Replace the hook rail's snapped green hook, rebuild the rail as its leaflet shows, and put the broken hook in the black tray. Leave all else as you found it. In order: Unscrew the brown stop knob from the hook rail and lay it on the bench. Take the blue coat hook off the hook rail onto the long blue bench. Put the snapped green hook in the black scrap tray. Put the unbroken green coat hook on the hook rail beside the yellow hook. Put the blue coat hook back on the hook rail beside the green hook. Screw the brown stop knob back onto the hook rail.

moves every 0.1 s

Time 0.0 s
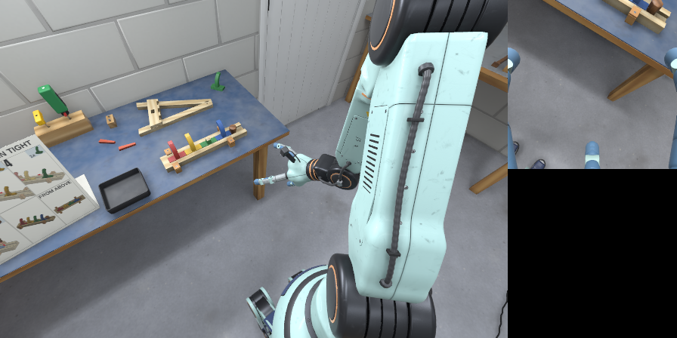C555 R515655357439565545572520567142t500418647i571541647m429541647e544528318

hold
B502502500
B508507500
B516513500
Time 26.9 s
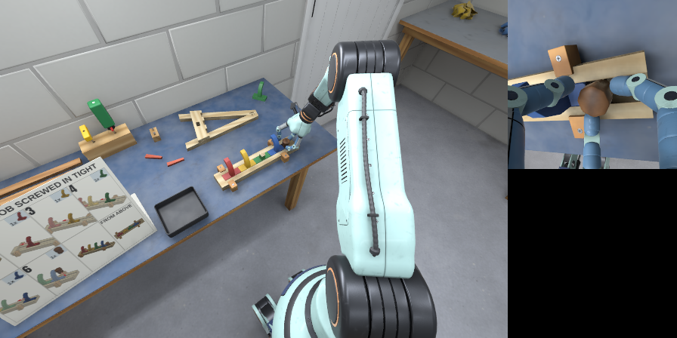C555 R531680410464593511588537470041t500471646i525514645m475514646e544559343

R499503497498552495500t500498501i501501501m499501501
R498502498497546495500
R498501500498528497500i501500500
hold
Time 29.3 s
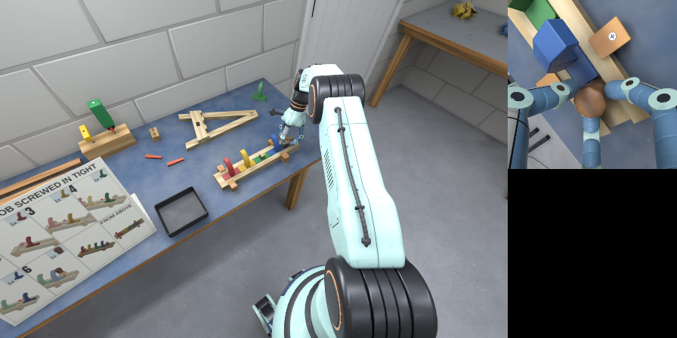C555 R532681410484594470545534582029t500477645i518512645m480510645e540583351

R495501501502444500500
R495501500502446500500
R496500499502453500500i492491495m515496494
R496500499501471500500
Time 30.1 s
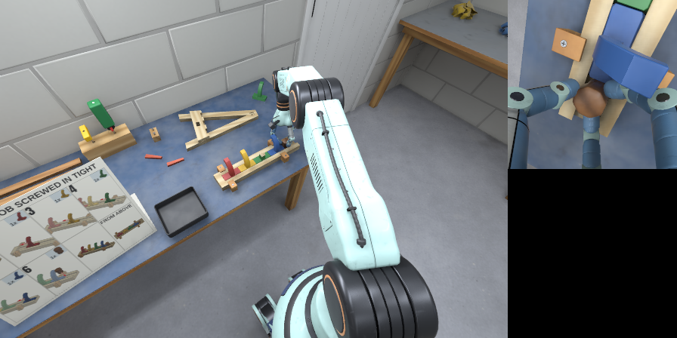C555 R532681410512595470465532588029t500477646i518511645m480510645e530584350

R498500500500503500500t500499500i501501500m499500500
R498500500500506500500t500497500i503502500m497502500
R499499500498521500500t500496500i504502500m497502500
R501499501496538499500
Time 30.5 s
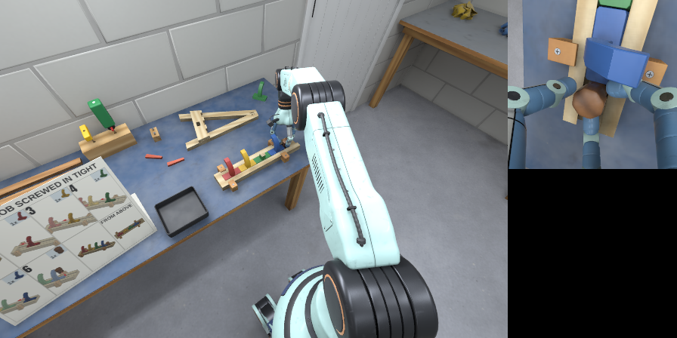C555 R531680410505594467486534593037t500473646i521513645m476512646e532586351

R503499501495549500500
R503498500495555501500
R503497499496557502500
R503497499497557502500
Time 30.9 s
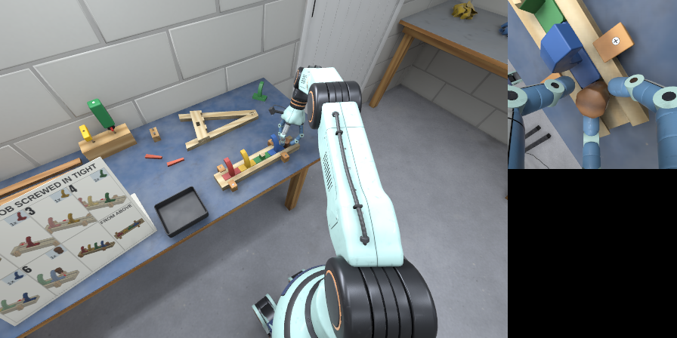C555 R531680410476592469558539571039t500472646i523513645m475513646e541586351

R503498498498557502500
R502499497500558501500
R502500497500557499500
R501501496500557497500
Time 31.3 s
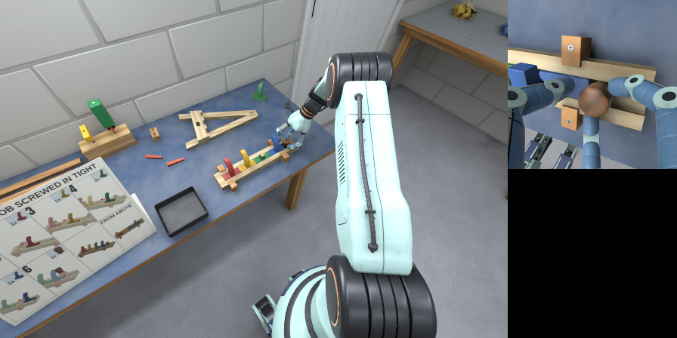C555 R532680410460592499592540500039t500472646i523513645m476513646e546567346

R500502496499556496500t500499500i502501501m499501500
R499502497498555495500i503502501m499502500
R499502498497553495500t500498501m498502501
R499502498497547495500i502501501
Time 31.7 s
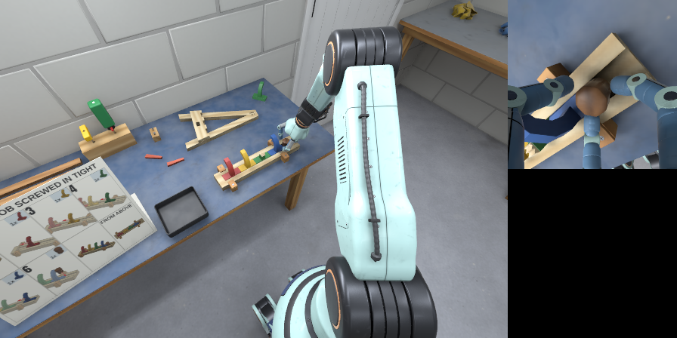C555 R532681410477595523564532430043t500470646i525515646m474514646e541555341

R499501499499527497500m499501501
R499501501500508499500
R499500501i501500500
hold
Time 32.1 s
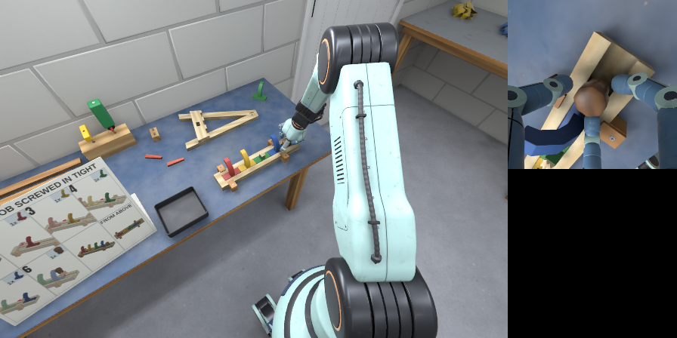C555 R532681410482595525553531421045t500470647i526515647m474515647e538553339

R499500500500500499500t500506500i495497500m505497500
Rt500502499i498499499m502499499
R500501500500501500500t500506498i493496498m507496498
R500501500500502500500t500510497i488493495m513493495
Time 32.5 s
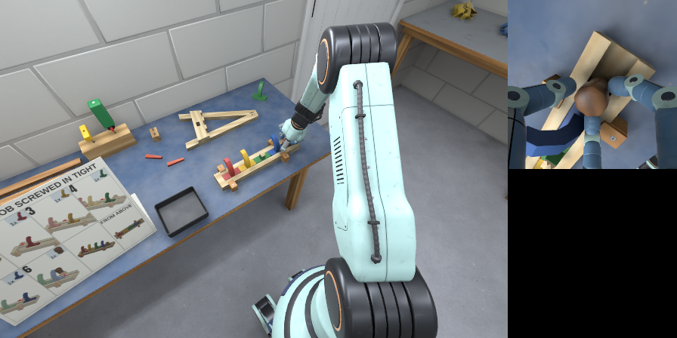C555 R532681410483595526552531420035t500474645i522512645m478512646e538553339

Rt500512496i485491494m515491494
Rt500496502i503502502m498501502
R500499500500496500500t500501500i497499500m501499500
R501500501500478501500t500505498i491495497m507496497
